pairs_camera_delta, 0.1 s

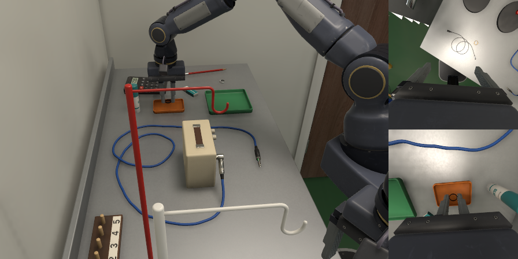R -84 -100 1119, 1 81 59, -100 6 -7, 20. L 219 193 433, 0 80 60, -59 -48 65, 110. Base. Camera 623, 0 -80 -60

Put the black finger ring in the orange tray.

R: position x=+1 y=+1 z=+5 rotation rx=+0.2 ry=+0.0 rz=+0.1 grip=-6 | L: position x=+0 y=+0 z=+0 rotation rx=+0.0 ry=+0.0 rz=+0.0 | base forward=+0 left=+0 turn_left=+0.0
